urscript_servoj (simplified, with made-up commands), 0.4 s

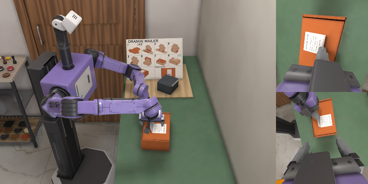R joints 129 34 45 71 2 -94 -54, 579 -193 1041, -7 44 -89, 98 17 1, 92. L joints 68 14 113 92 -92 -106 18, 543 -51 903, 34 -22 -91, -94 -14 -32, 0. Torso joints 687. Base. Camera 805 -1180 2000, -23 77 -60, 96 26 -3
right: servoj([2.2555, 0.5888, 0.7834, 1.2410, 0.0283, -1.6384, -0.9410])
right: rq_move(6)
left: servoj([1.1902, 0.2460, 1.9667, 1.6077, -1.6067, -1.8536, 0.3226])
left: rq_move(254)
set_torso([0.687])
set_base([0.000, 0.000, 0.0000])

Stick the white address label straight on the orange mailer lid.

right: servoj([2.2509, 0.5852, 0.7844, 1.2317, 0.0323, -1.6438, -0.9412])
left: servoj([1.2040, 0.2277, 1.9715, 1.5252, -1.6071, -1.8283, 0.2585])
left: rq_move(255)
set_base([0.000, 0.000, 0.0006])
